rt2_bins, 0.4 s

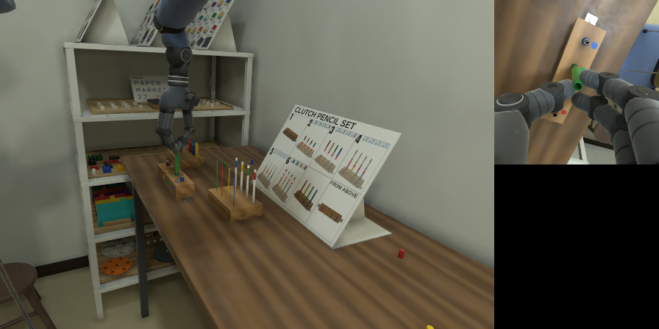R 631 22 138, -9 -6 -99, -98 -17 10, 0, tips 0 -13 175, 15 12 178, -15 4 176. Base. Camera 178 -846 412, 62 72 -32, 77 -64 5

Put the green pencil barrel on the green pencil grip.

0 126 128 125 128 123 128 255 128 130 127 128 126 127 128 126 127 128 128 128
